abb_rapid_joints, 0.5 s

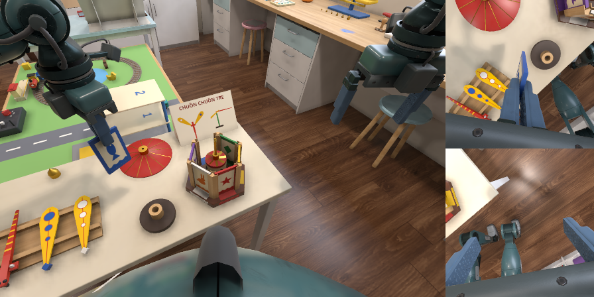R joints 106 61 -89 109 -77 101 -131, 419 -278 1014, 0 1 -100, 0 -100 -1, 110. L joints 89 53 -75 113 -84 104 22, 411 224 974, -2 0 -100, -62 -79 1, 4. Torso joints 333. Base. Camera 109 -1 1261, 68 -1 -73, -2 -100 0
T_ROB_R: MoveAbsJ [106.2,60.6,-88.9,108.6,-77.3,101.3,-130.5], vmax, fine, tool0;
T_ROB_R: g_MoveTo 110.0;
T_ROB_L: MoveAbsJ [89.3,53.2,-75.2,112.5,-84.1,103.9,21.9], vmax, fine, tool0;
T_ROB_L: g_MoveTo 3.9;
Set_torso [333.5];
Set_base [0.0,0.0,0.0];

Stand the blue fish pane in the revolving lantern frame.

T_ROB_R: MoveAbsJ [106.4,60.5,-88.8,108.5,-77.1,101.5,-130.6], vmax, fine, tool0;
T_ROB_L: MoveAbsJ [92.0,26.2,-79.4,88.0,-88.3,101.7,6.1], vmax, fine, tool0;
T_ROB_L: g_MoveTo 0.0;
Set_torso [331.4];
Set_base [-0.3,0.2,0.0];
